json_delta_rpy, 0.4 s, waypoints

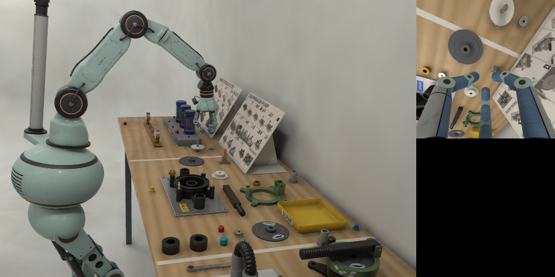R 486 -226 147, 7 -5 -100, 83 -55 8, 28, tips 0 -22 146, 19 11 147, -19 11 146. Base. Camera -659 -1470 641, 65 70 -30, 74 -67 5

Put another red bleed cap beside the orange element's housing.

{"arm": {"position": {"x": 0.3, "y": -1.4, "z": -0.6}, "rotation": {"roll": 0.1, "pitch": 0.0, "yaw": 0.0}, "thumb": {"thumb_x": 0.0, "thumb_y": -0.1, "thumb_z": 0.0}, "index": {"index_x": -0.2, "index_y": -0.1, "index_z": -0.7}, "middle": {"middle_x": 0.0, "middle_y": 0.1, "middle_z": 0.0}}, "base": {"forward": 1.7, "left": -28.6, "turn_left": -10.6}}
